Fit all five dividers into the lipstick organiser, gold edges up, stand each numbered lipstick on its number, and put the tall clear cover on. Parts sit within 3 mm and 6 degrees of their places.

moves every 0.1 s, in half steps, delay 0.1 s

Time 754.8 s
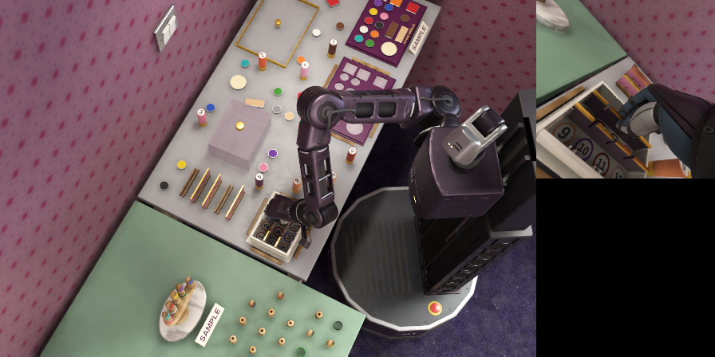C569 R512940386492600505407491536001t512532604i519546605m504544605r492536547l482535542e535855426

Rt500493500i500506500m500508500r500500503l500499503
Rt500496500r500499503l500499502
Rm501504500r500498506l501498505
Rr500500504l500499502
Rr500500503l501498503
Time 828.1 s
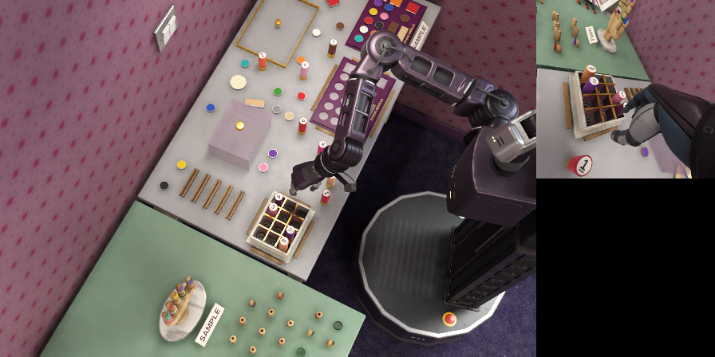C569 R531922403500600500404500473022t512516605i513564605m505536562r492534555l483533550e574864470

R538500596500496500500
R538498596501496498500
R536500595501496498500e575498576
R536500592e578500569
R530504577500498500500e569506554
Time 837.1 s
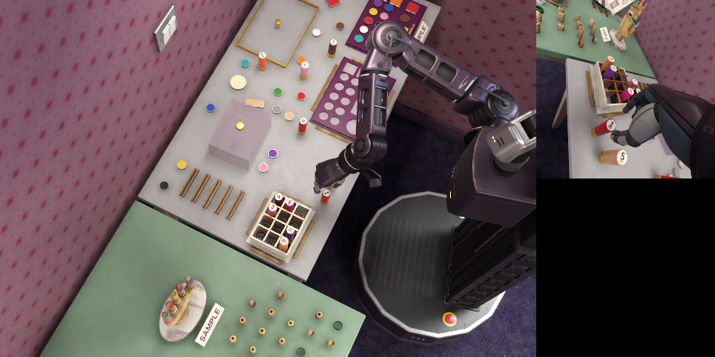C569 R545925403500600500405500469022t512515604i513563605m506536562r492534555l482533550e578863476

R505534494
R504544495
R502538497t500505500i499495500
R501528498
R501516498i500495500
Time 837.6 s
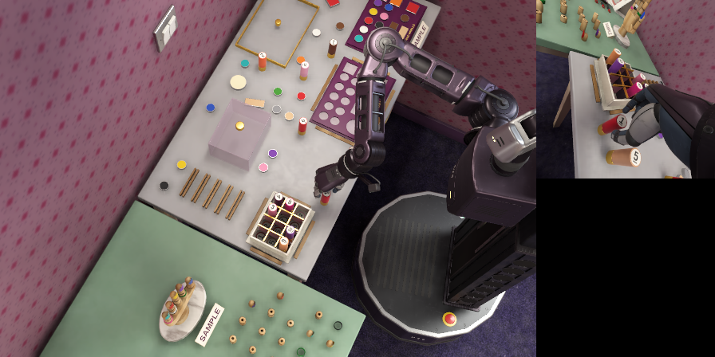C569 R546933403500600500405500469019t512517604i512561605m506536562r492534555l482533550e576868475

R501506498502500501500t500504500i500495500
Ri500495500
Rt500504500i500495500
Rt500504500i501494500
Rt500501499i500497499
R501484498t500506499i501493498m500500499r500500499l500500499
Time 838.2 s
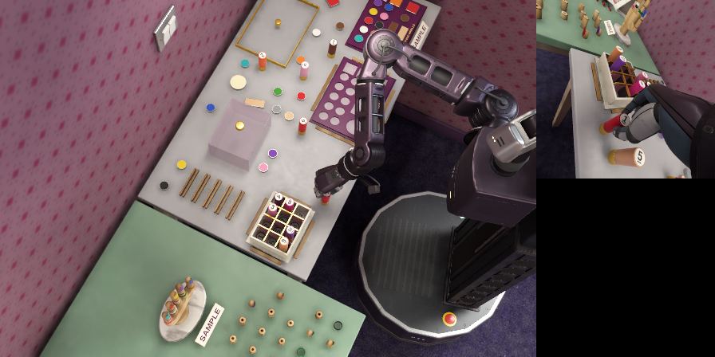C569 R546935403500600501405500469011t513522605i512555606m506536562r492534555l482533550e576870475

R501458498t501508498i501492497m500500497r500500497l501500498
R498426496i501494498
R493404492t501507499m500500497l501500498
R474402481t501506499m500500497r500500498l500500498e509430484
R445418464r500500498l500500498
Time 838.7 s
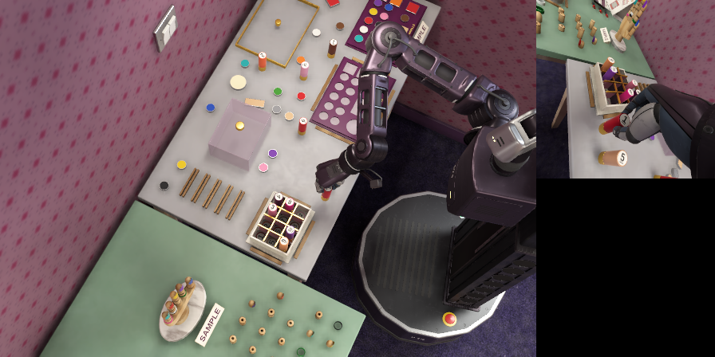C569 R545922402500600501405500469010t513522604i513554605m506536559r492534553l482533548e578861475

R421444448t500505499i500495499m500500498r500501498
R409468442l500501499
R403484440i501495499
R401494438499500502500
R403500440
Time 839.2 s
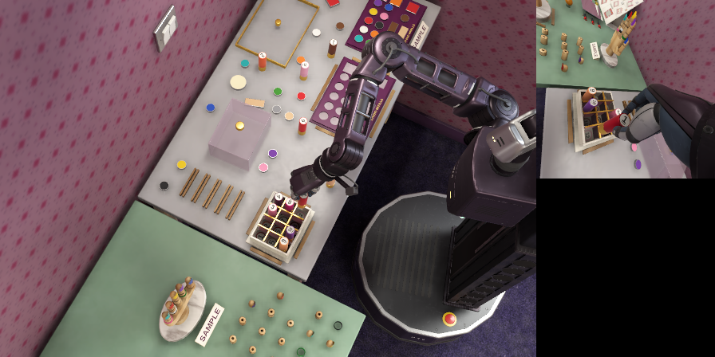C569 R526908390500600501405501469011t513522604i513554605m506537557r492534550l482534546e573855460

R403504440
R420510450e477548418
R445518466i500495499e485550444
R470522483e492546471
R486518492e497528488
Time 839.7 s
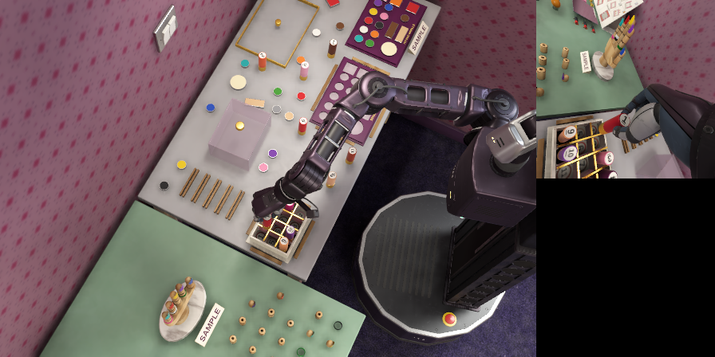C569 R505910377501600500405501468011t513522604i513554605m506536557r492534550l482534546e567864440

R495510496e496518492
R497504498
hold
hold
hold
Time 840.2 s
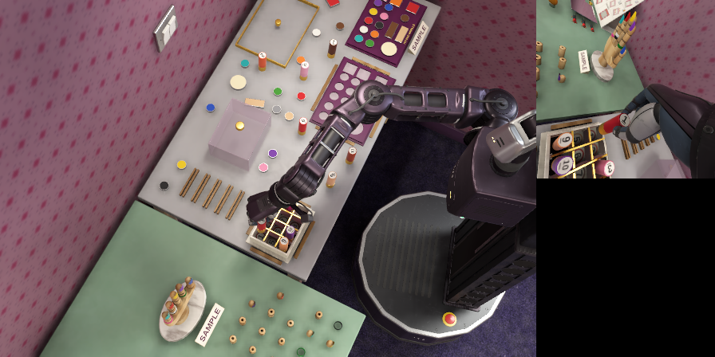C569 R502912376500600500405500469011t513522604i513554606m506536557r492534550l482534546e566868437

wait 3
R503500500
hold
hold
R503498500
hold
hold
R502522501
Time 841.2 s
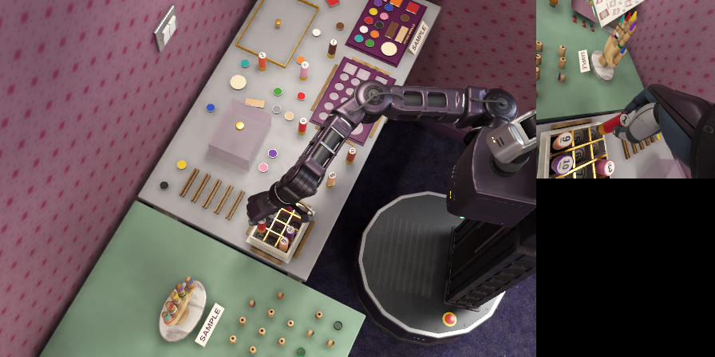C569 R503912376500600500405500469011t513522604i513554606m506536557r492534550l482534546e566869438

R502546501
R502566501e496552505
R502570501e496556505
R503564500
R501550498
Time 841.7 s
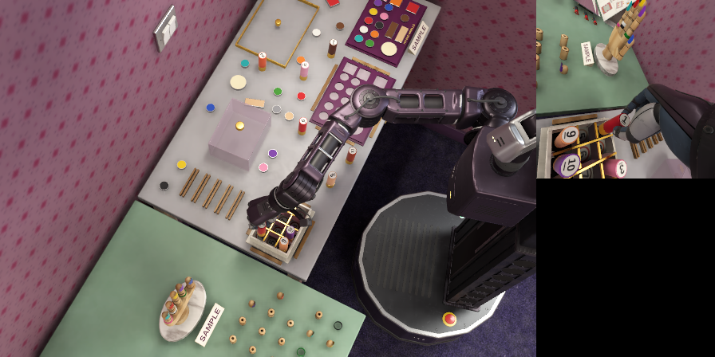C569 R503924377500600500405500469011t513522604i513554606m506536557r492534550l482534546e566877439

R501532498
R501520498t500504499i500496499
Rt500501500i500499500
Rt500499500i500501500
Rt500497500i500503500
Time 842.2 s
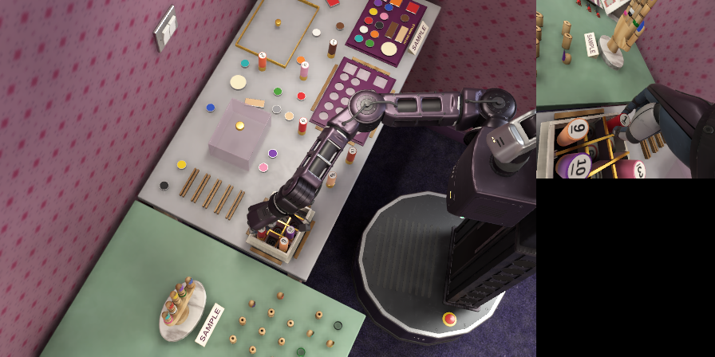C569 R503933377500600500405500469011t513522604i513554606m506536557r492534550l482534546e566882438

Rt500495500i500505500
hold
R503498500t500499500i500504500m500500502r500500502l500500501
Ri500502500m500500504r500499504l500499502
Rm500500505l501499502
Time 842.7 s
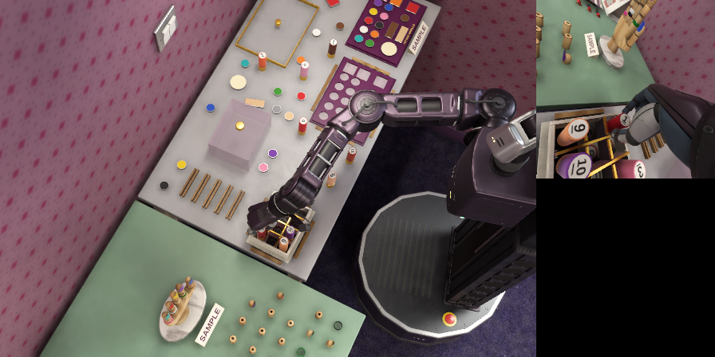C569 R503933377500600500405500469018t512518605i513560606m506536558r492534551l482534546e566882438

R502484501r500500502l501499502
R503458502i500499500r500500502
R521444516500498500500t500497500i500503500l500500502
R550450537500496500500r500500501
R574466558500496500500
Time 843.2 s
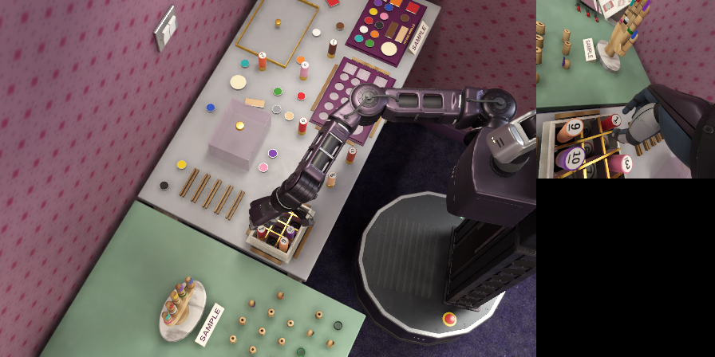C569 R505925379499600500405500468020t513517605i513562606m506536562r492533555l482533549e566878441

R586482569500496500500
R589494572501496498500
R593500572500496497500
R592502571500494497500
R592500571
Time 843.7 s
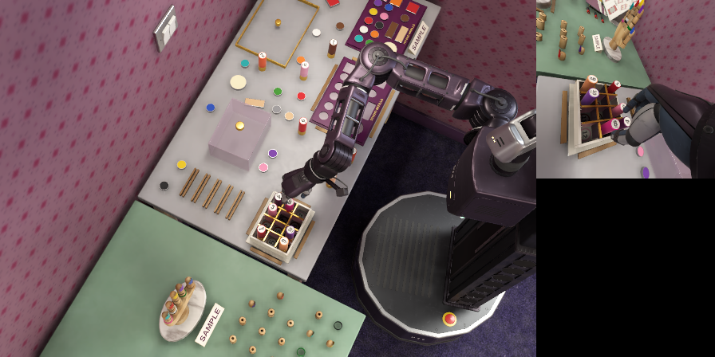C569 R526921396499600500407499464022t512515605i513564606m506536562r492534555l482533550e572873466

R590500570501494498500
R590500570
R576506559501496498500
R553514540
R530518520
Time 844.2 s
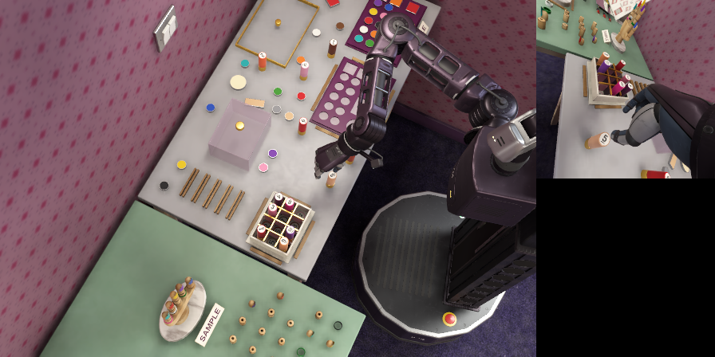C569 R547922414499600500408499461022t512515605i513564606m506536562r492534555l482533550e585873488

R516512509501498498500
R508506503
R504504501
hold
hold
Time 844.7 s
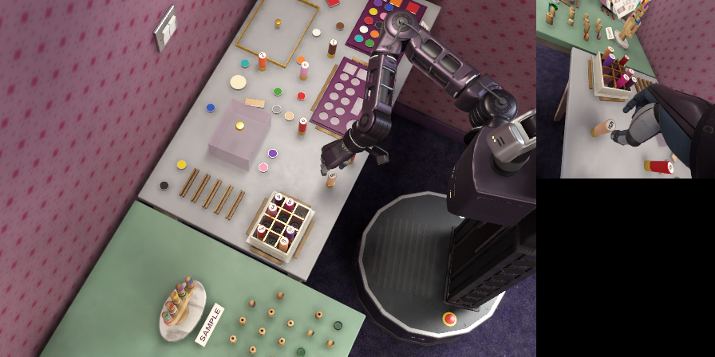C569 R550925416500600500408500460022t512515605i513564606m506536562r492534555l482533550e588874491

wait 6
R502518494
R503536492
R502544494
R502540497t500506500i500493500
R501528498500500500500
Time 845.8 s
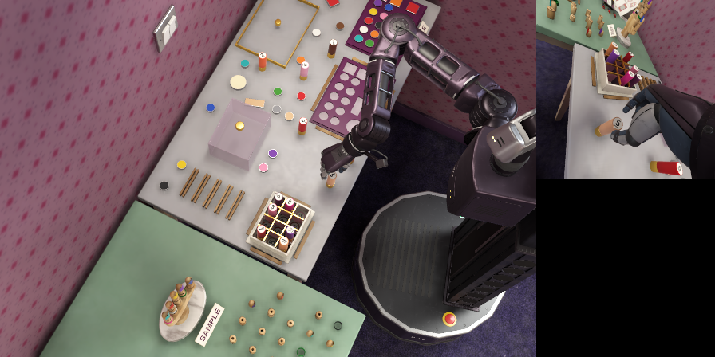C569 R550930415500600500408500460022t512515605i513564606m506536562r492534555l482533550e588879491

R501516498t500506500i500493500
Rt500505500i500493500
Rt500504500i500493500
Rt500502500i500496500
Rt500504499i501494498
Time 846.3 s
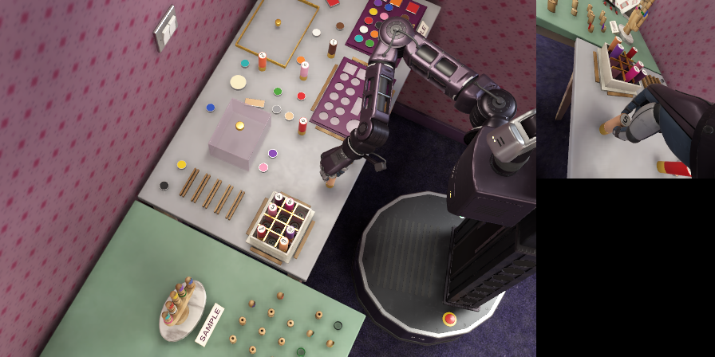C569 R550934415500600500408500460011t513522605i512555606m506536562r492534555l482533550e588881490

Rt501509497i502490496m500500498r500500498l500500498
R500486497t501511497i502489496m500500497
R500460497t501509498i501492498r500500497l501500498
R498430496t501507498i501494498m500500497l501501498
R496408495t501506499r500500498
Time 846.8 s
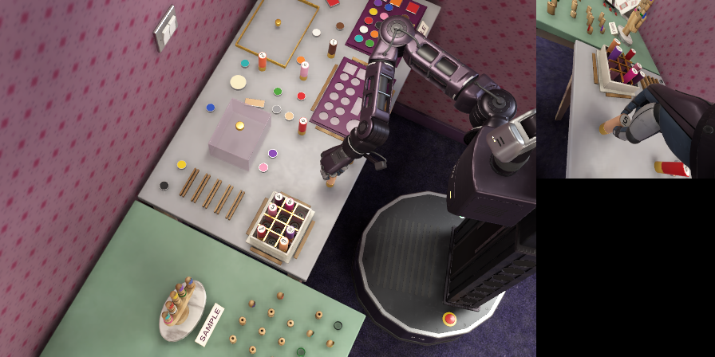C569 R550931415500600500408500460010t513522604i513553605m506537559r492534553l482533548e587879490

R483406480i501494499m500500497r500500498l500500498
R461418456t500505499i500495499l500500498
R442440434r500501498e456440435
R430462423e452448421
R426480419
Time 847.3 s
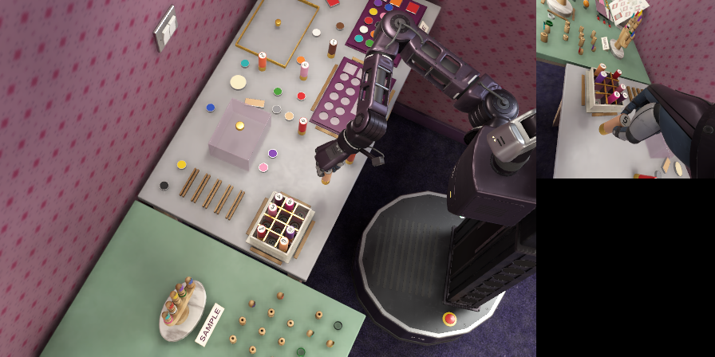C569 R543911408500600500408500460011t513522604i513553606m506537556r492534551l482534545e582865483

R424494418m499500501
R424500418i501496499r500500501l500500501
R424502418
R424502418499502502500
R426504419
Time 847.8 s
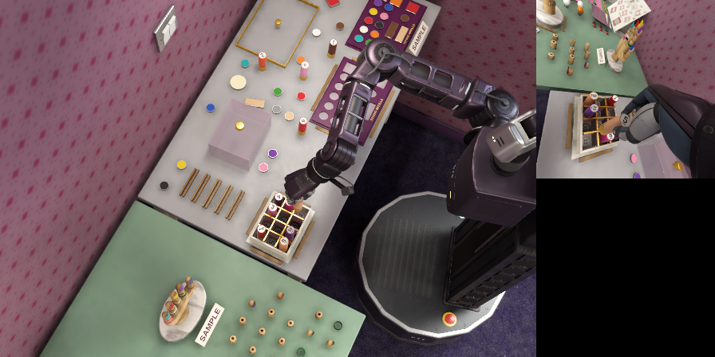C569 R524908387501600500408501460011t513522604i513554606m505537557r492534551l482534546e571862460

R439510434
R461520458e488528443
R480522480e491528468
R492518491
R496508495
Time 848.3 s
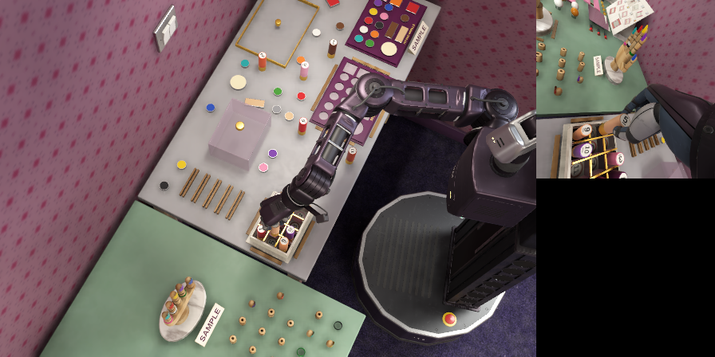C569 R511911373501600500408501461011t513522604i513554606m505537557r492534551l482534546e566867441

R501504496
hold
R501500498
hold
R501500498
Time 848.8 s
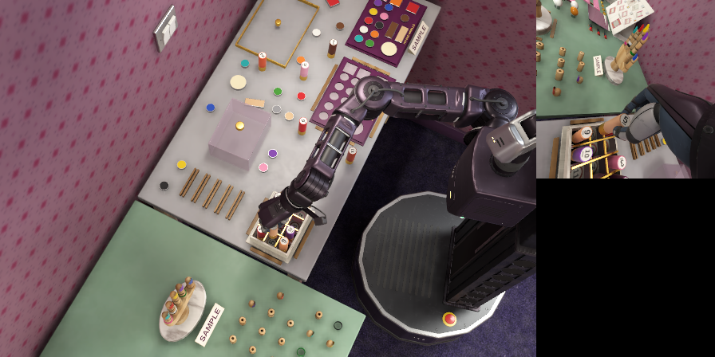C569 R510913372500600500408500461011t513522604i513554606m505537557r492534551l482534546e566869440

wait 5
R503498500
Rt501505499
hold
hold
R502522501
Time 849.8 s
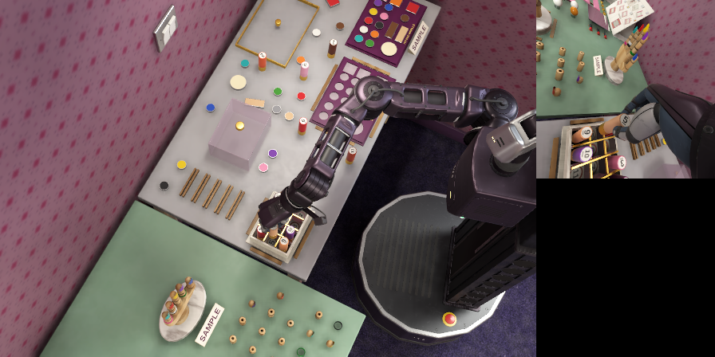C569 R510913372500600500408500461011t513522604i513554606m505537557r492534551l482534546e566869440

R502546501
R502566501e496548502
R503572500e496558502
R503564500502500501500e500550500
R501548498
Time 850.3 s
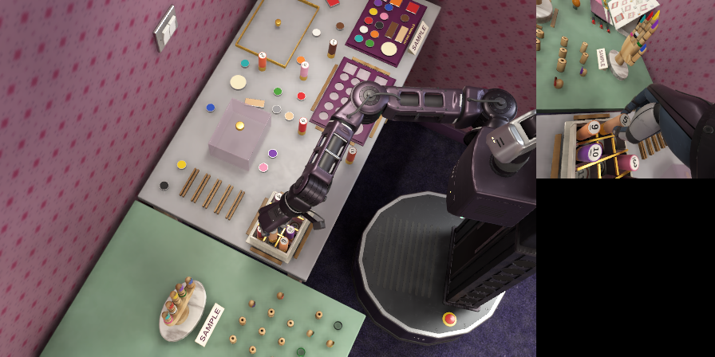C569 R510925373500600500408500461011t513522604i513554606m505537557r492534551l482534546e566877441

R501532498
R503522500t501504499i500497499
Rt500501500i500499500
R501500498t500499500i500501500
Rt500496500i500503500
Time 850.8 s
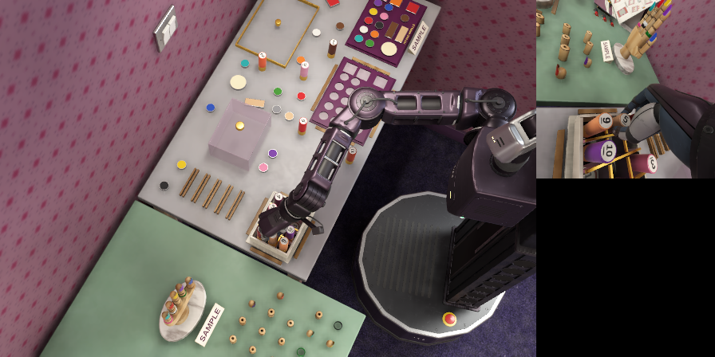C569 R510933373500600500408500461011t513522604i513554606m505537557r492534551l482534546e566882440

Rt500495500i500505500
hold
Rt500499500i500504500m500500502r500500502l500500501
Rm500499503r500500503l500500502
R502484501t500501500m500500504r500500504l500500502
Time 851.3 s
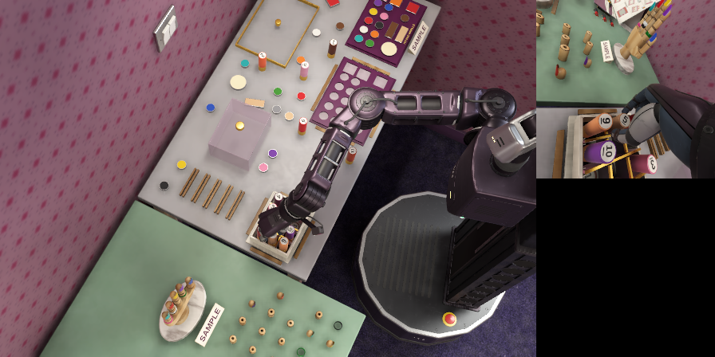C569 R510933373500600500408500461019t513517604i513560606m505536558r492534552l482534546e566882440

R503458502m500500504r500500502
R509442524t499497500i499503500m500500502r500500502l500500501
R517448560500502500500m500500501l500499502
R525464594
R530482607500504500500t500499500
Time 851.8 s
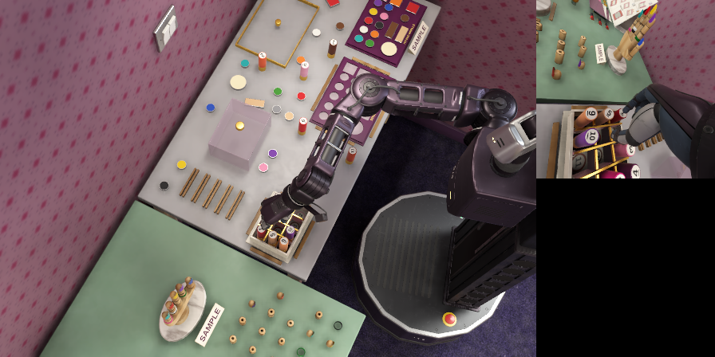C569 R512923381500600500408500461022t513516604i512563606m505536562r492534555l482533549e566877447

R531494608
R530500610501504498500
R530500610
R530500610501504498500
R532498611
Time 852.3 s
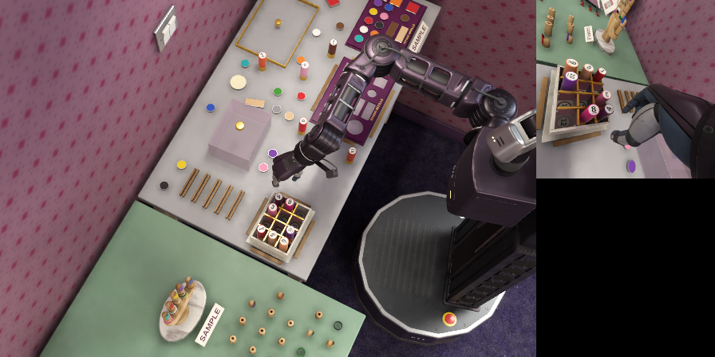C569 R519921409500600500407500464022t513515604i512564606m505536562r492534556l482533550e575875473

R530498610500504500500
R531498608
R531500608501504498500
R530500607
R530500607500504500500
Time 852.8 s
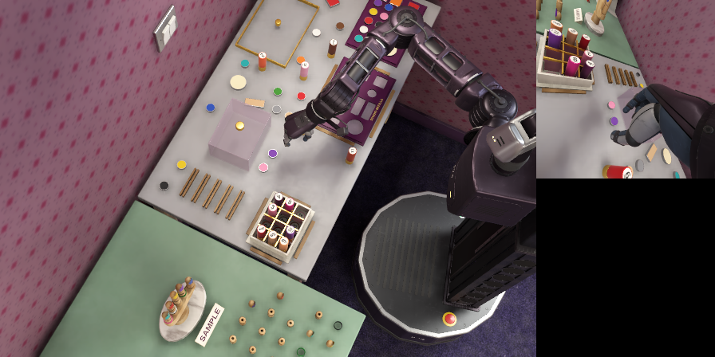C569 R526921438500600500406500467022t513515604i512564606m505536562r492534556l482533550e592875494

R526504589
R517514560
R509516532
R504514515501502498500
R502506507
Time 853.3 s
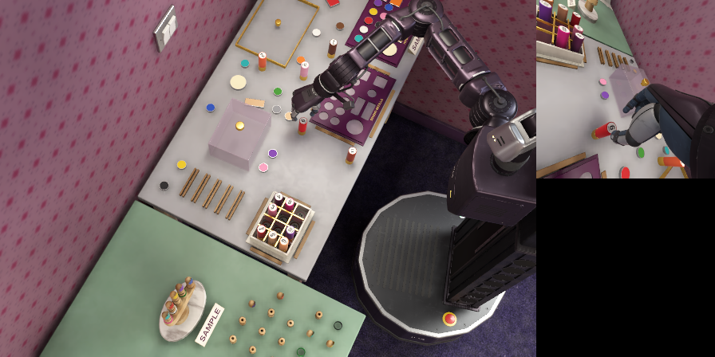C569 R531924455500600500405500468022t513515604i512564606m505536562r492534556l482533550e605877504

hold
hold
R501500498
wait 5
R500498497
hold
hold
hold
R501518496
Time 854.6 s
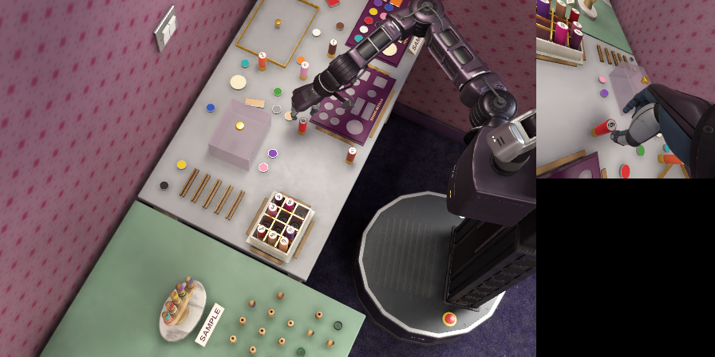C569 R531925456500600500405500469022t513515604i512564606m505536562r492534556l482533550e606878505

R502536494
R501544496
R501540496t500505500i500493500
R501530498
R501516498t500505500i500493499
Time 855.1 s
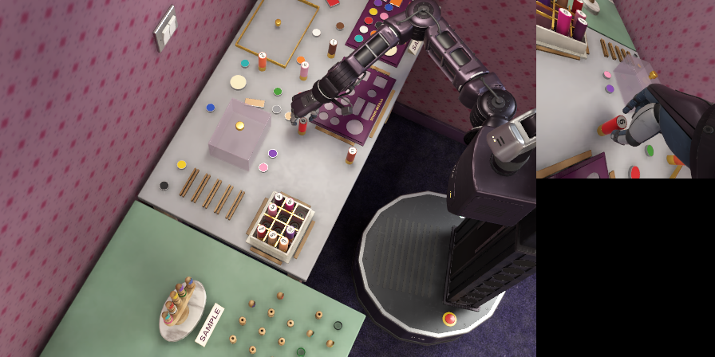C569 R531933455500600500405500469019t513517604i512561606m505536562r492534556l482533550e605881504

Rt500504500i501492499
Rt500504500
Rt500504500
Rt500502499i500498499
Rt501507498i501494498m500501499r500500499l501500499
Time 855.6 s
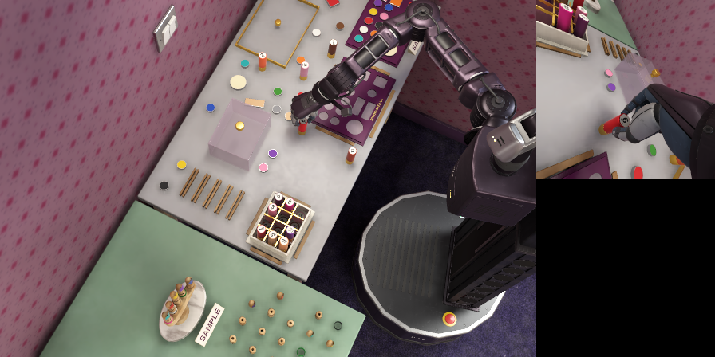C569 R531934455500600500405500469011t513521605i513554605m505536562r492534556l482533550e605882504

R501486498t501510497i501491497m500500497r500500497l501500498
R501462498t501508498i501493498
R501432496t500506499m500500497l501500498
R500410493t500505499i500494499m500500497r499500498l500500498
R495404476i500495499r499500498e487450490
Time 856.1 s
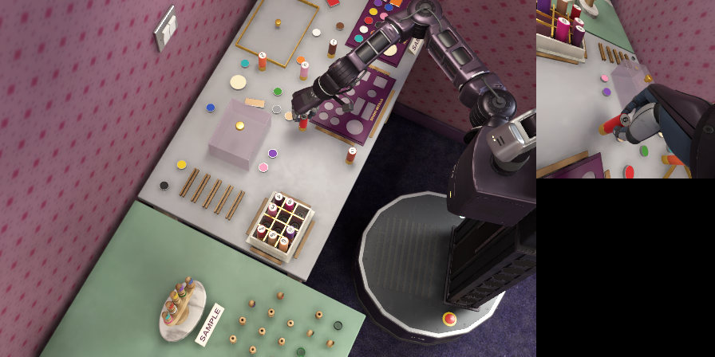C569 R531925455500600500405500469010t513522604i513553605m505536558r492534553l483533547e606879504

R490416447m500500498r500500498e465452476
R483436422t501504499i501496499r500501498l500501499
R479456404
R477478398
R478488393t500504499m500500501
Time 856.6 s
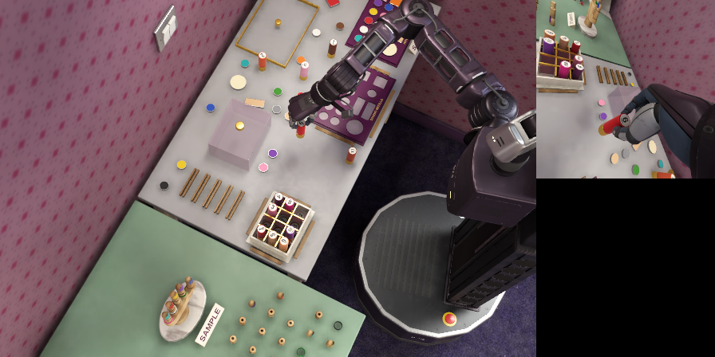C569 R527908439500600500405500469011t513522604i513554605m505537556r492535550l482534546e596869498

R478496393
R479498392r500500501
R478500393
R476500392
R478500393
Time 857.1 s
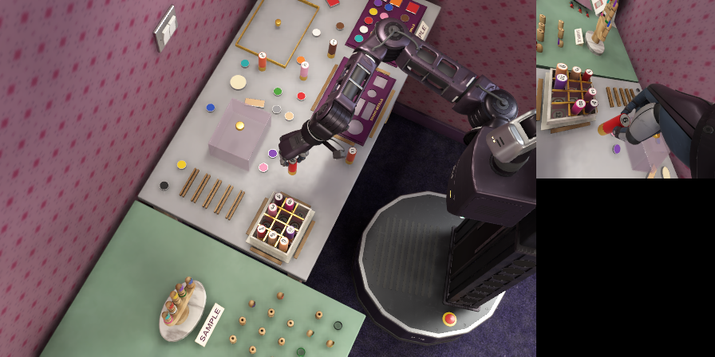C569 R521908412500600500405500469011t513522604i513553605m505536557r492535551l482534546e580867479

R479498392499498502500
R479500394
R480504397
R482512417500500500500
R490520447
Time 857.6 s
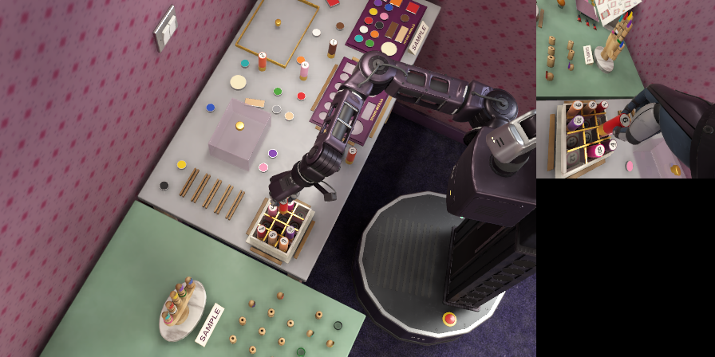C569 R515908385500600500405500468011t513522604i513553605m505536557r492535551l482534546e569866456

R495522474
R498516489
R502508494
R502502497
hold
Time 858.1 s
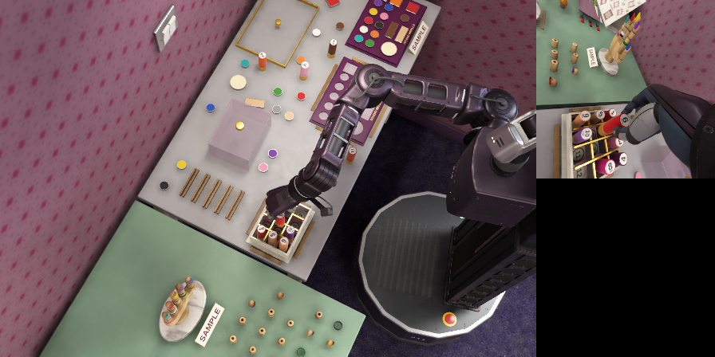C569 R514912380500600500405500468011t513522604i513553605m505536557r492535551l482534546e567869448

R501500498
hold
hold
hold
R500518500500500503500
R497538500501500506500
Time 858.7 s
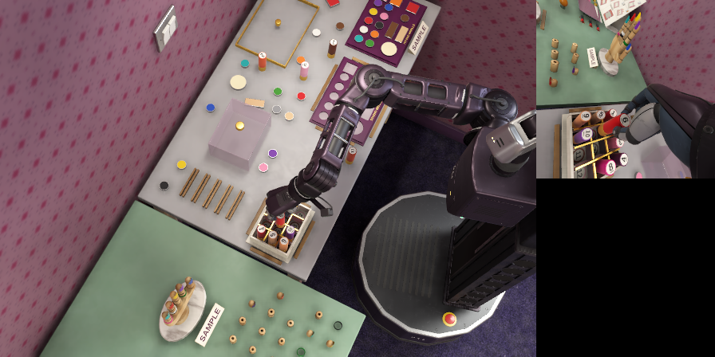C569 R514913380500600500405500468011t513522604i513553605m505536557r492535551l482534546e567869448

R497562500502500504500
R501572498
R501568498
R501554498
R503536500
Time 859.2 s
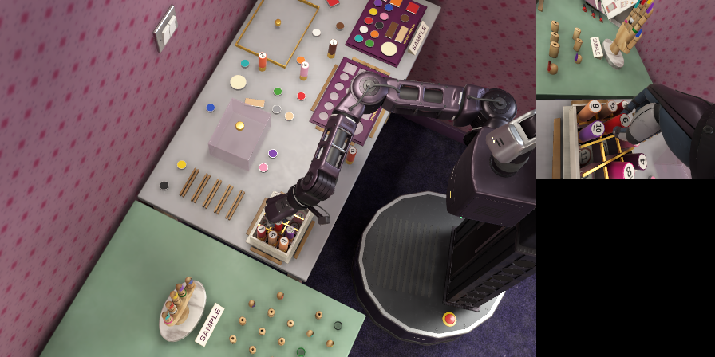C569 R513928380498600501405498468011t513522604i513553605m505536557r492535551l482534546e566877448

R503522500t501503500i500497499
Rt500501500i500499500
R501500498t500499500i500501500
Rt500497500i500503500
Rt500496500i500504500
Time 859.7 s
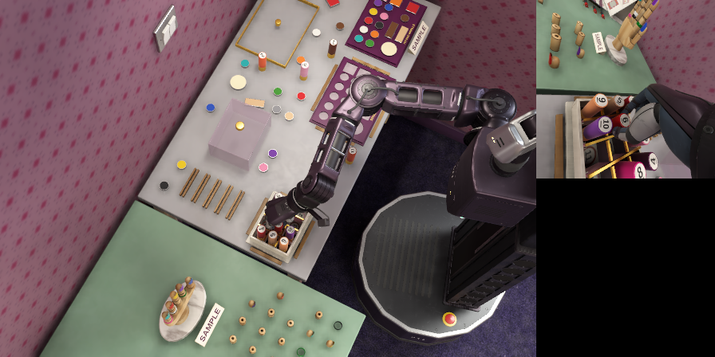C569 R513933380498600501405498468013t513520604i513555605m505537557r492535551l482534546e566880448

Rt500497500i500503500
Rt499500500i500504500m500500502r500500502l500500501
Rt500501500m500499503r500499503
R503484500m500500504l500500501
R503458502m500500503r500499502l500500501
R506444525500504500500t500496500i499504500m500501503r500500502l500500501
